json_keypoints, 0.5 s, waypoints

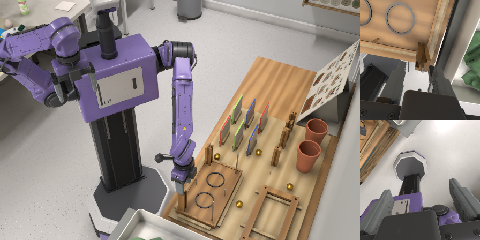R 374 -201 600, 0 0 -100, 0 -100 0, 94. L 563 62 179, 1 0 -100, 62 -79 0, 46. Base. Camera 1375 -339 1454, -63 30 -72, 45 89 -1
{"right": {"points": [373.8, -201.0, 720.3, 373.8, -143.8, 600.4, 374.0, -257.8, 600.2]}, "left": {"points": [561.8, 61.8, 299.3, 582.9, 36.0, 179.5, 542.5, 87.8, 179.2]}, "base": [0.0, 0.0, 0.000]}

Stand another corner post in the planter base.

{"right": {"points": [374.0, -200.1, 720.4, 374.0, -143.0, 600.5, 374.2, -257.0, 600.4]}, "left": {"points": [528.0, 256.1, 324.1, 559.2, 244.8, 204.2, 497.5, 267.4, 204.1]}}
